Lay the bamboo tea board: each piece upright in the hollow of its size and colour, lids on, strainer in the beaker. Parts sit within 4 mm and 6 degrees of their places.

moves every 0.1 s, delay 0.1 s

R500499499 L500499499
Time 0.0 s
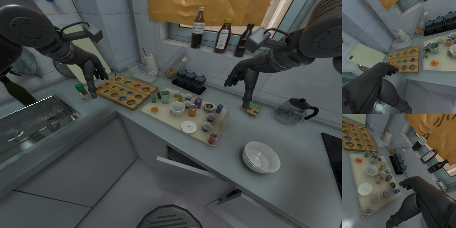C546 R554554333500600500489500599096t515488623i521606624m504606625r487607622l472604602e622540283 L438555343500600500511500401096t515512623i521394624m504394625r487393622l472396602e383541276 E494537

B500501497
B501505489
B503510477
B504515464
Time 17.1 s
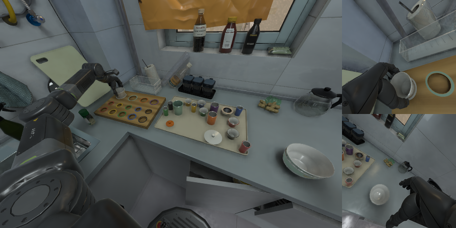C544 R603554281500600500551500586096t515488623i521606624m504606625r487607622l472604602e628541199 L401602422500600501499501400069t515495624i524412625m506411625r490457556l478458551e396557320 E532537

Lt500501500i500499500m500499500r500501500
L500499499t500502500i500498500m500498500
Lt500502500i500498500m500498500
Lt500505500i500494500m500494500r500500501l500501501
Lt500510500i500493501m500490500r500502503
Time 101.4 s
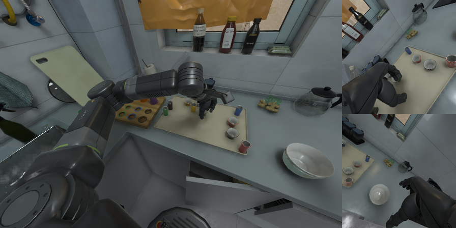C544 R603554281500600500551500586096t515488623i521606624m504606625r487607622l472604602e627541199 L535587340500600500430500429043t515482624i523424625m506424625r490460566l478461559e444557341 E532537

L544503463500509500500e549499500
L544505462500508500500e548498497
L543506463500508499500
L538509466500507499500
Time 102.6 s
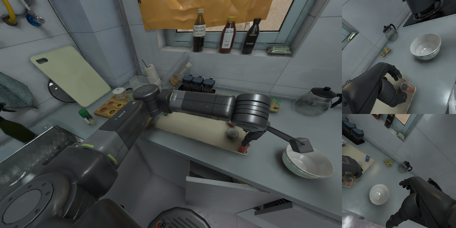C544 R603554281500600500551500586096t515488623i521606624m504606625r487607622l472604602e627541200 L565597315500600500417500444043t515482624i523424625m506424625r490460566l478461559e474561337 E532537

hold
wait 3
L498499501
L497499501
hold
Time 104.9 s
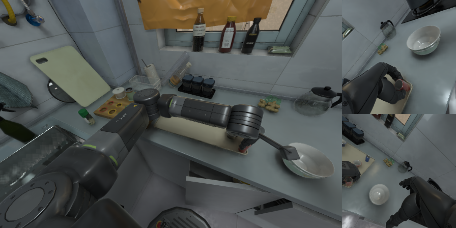C544 R603554281500600500551500586096t515488623i521606624m504606625r487607622l472604602e627540200 L564605315500600500417500444024t515474625i524434626m506434626r490460566l478461560e473565337 E532537

Lt500494498i500498499m500502498r500500498l501500499
Lt501492498i499500499m500503498r500500497l501500497
L499496500i499503499m500505499r500500497
L499491500r500500497l501500497
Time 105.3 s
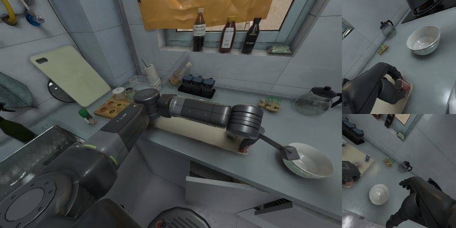C545 R603554281500600500551500586096t515488623i521606624m504606625r487607622l472604602e627540200 L564605315500600500417500444025t516472624i523432625m506433625r490460563l479461557e473565337 E532537

L499485500i500504499r500500497
L498481500r500500497l501499498
L498483499t500493498r500500497l500500498
L499487499
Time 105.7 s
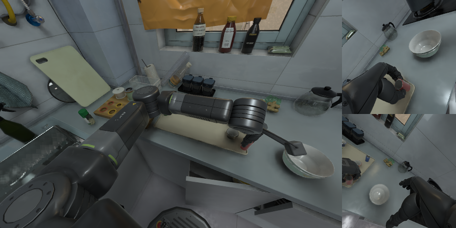C544 R603554281500600500551500586096t515488623i521606624m504606625r487607622l472604602e627540200 L564599315500600500417500444024t516472624i524433625m506434626r490460560l479461554e473562337 E532537

L499493499r500499498l500500498
hold
hold
L495494502r499499499l500499499
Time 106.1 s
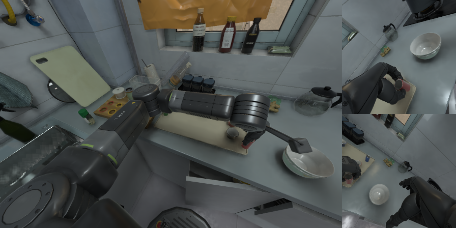C544 R603554281500600500551500586096t515488623i521606624m504606625r487607622l472604602e627540200 L564597315500600500417500444024t516472624i524433625m506434626r490459558l479461553e474561337 E532537

L489490505500499500500
L477487511500497500500
L464488517500495500500r500499499l500499499e467492508
L454489523500494500500
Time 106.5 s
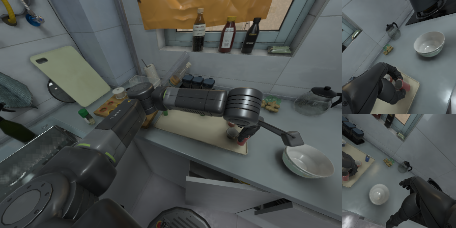C544 R603554281500600500551500586096t515488623i521606624m504606625r487607622l472604602e627540200 L556593319500600500420500440024t516472624i524433625m506434626r490458557l478459552e465559339 E532537

L449492525500493500500
L448495525500492501500t500492498m500505498r500499499
L448496525500492501500
L448497526500492501500t500491498l500499500e446497495
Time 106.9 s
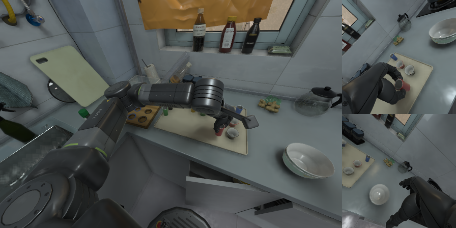C544 R603554281500600500551500586096t515488623i521606624m504606625r487607622l472604602e627541199 L535591329500600500427500432024t516472624i524433625m507434625r490457556l478459551e444559340 E532537

L448497526500491500500t500493499i499502500e445496491
L447498526500491500500e444496487
L447499525500491500500
L448498526500491501500t500493498
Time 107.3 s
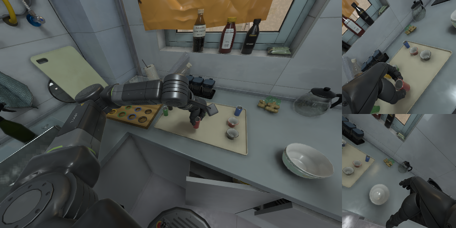C544 R603554281500600500551500586096t515488623i521606624m504606625r487607622l472604602e627541199 L514591340500600500436500423024t515473624i523433625m507434625r490457556l478458551e421558335 E532537

L449498525500490501500
L449498526500490501500
L449499525500490500500
L449499525500490500500
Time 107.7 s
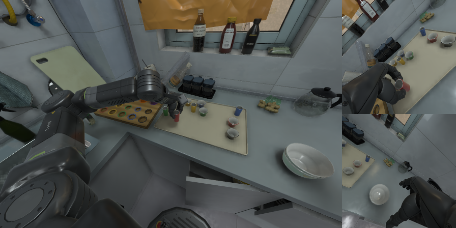C544 R603554281500600500551500586096t515488623i521606624m504606625r487607622l472604602e628541199 L493590351499600500447500415024t516472624i523433625m507434625r490457556l478458551e402557325 E532537

L448498526500490500500
L448498525500490501500
L449498525500490501500
L449498525500490500500
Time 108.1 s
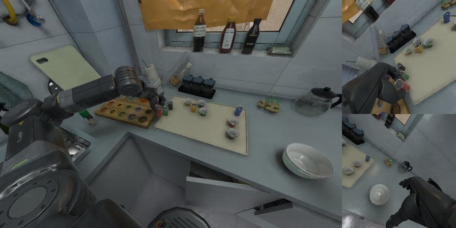C544 R603554281500600500551500586096t515488623i521606624m504606625r487607622l472604602e628541200 L471590362499600500460499408024t516472624i523433625m507434625r490457556l478458551e388554312 E532537

L449499525501490500500
L449498525501490501500
L449498525500490501500t500492498i500503499
L449498525500490500500t500491498
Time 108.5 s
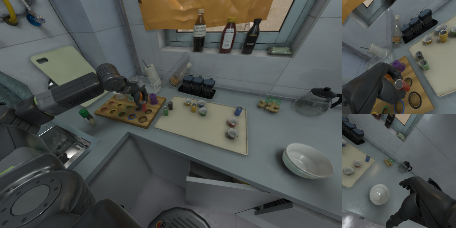C544 R603554281500600500551500586096t515488623i521606624m504606625r487607622l472604602e628541200 L450590372499600499474499404024t516472624i523433625m507434625r490457556l478458551e381551302 E532537

L449498526501490500500i500504499m500505498e490498485
L449499525501491500500t500490497m499506498e494500489
L449498525500491501500
L449499525500491501500
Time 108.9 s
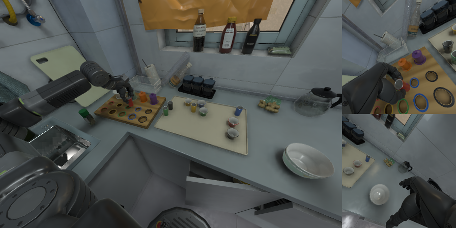C544 R603554281500600500551500586096t515488623i521606624m504606625r487607622l472604602e628541200 L428590383499600499487499401024t515472624i524433625m506434625r490457556l478458551e378550296 E532537

L449499526501491500500t500490498m500506498
L450500525501492500500t500491498
L450501524500492501500t500490498
L451504525500492501500
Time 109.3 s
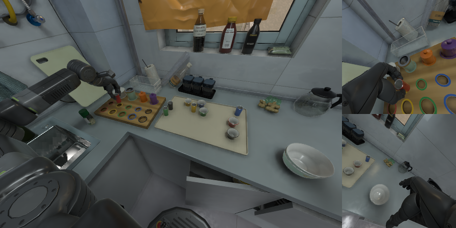C544 R603554281500600500551500586096t515488623i521606624m504606625r487607622l472604602e628541200 L407590393499600499499499400024t515472624i524433625m506434625r490457556l478458551e378550297 E532537

L453506524501493501500
L461509519501495501500
L472511513501496500500
L485511507
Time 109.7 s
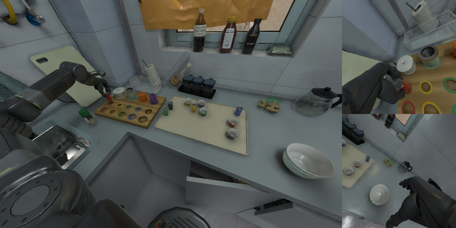C544 R603554281500600500551500586096t515488623i521606624m504606625r487607622l472604602e628541199 L390595402499600499507499400024t515472624i524433625m506434625r490457556l478458551e380551300 E532537

L495509502t500492498m500505498
L501506499500500501500t500494499i499502500
L501503499
Lm500504499
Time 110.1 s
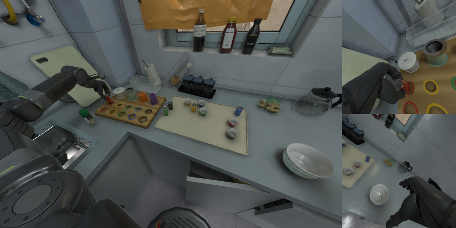C544 R603554281500600500551500586096t515488623i521606624m504606625r487607622l472604602e628541199 L389598402498600499508500400024t515473624i523433625m506434625r490457556l478458551e380551301 E532537

Lt500493498
hold
hold
hold
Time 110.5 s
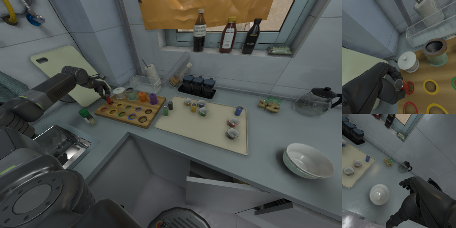C544 R603554281500600500551500586096t515488623i521606624m504606625r487607622l472604602e628541199 L389598402498600499508500400024t515472624i523433625m506434625r490457556l478458551e380551301 E532537

L501498499
L503498498
hold
hold
hold
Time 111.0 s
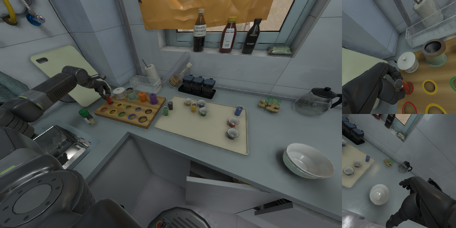C544 R603554281500600500551500586096t515488623i521606624m504606625r487607622l472604602e628541199 L389598402498600499508500400024t515472624i523433625m506434625r490457556l478458551e380551301 E532537

L500502499501500498500
L500505499502500496500
L500507499
L501507499
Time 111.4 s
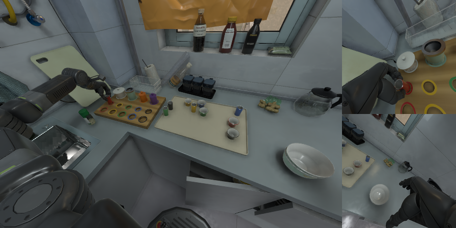C544 R603554281500600500551500586096t515488623i521606624m504606625r487607622l472604602e628541199 L389600402502600501508501400024t515472624i523433625m506434625r490457556l478458551e380551300 E532537

L501506499
L501505499t500495499m500504499
L500502499t500498500i500501500m500501500
L500501499t500501500i500499500m500499500
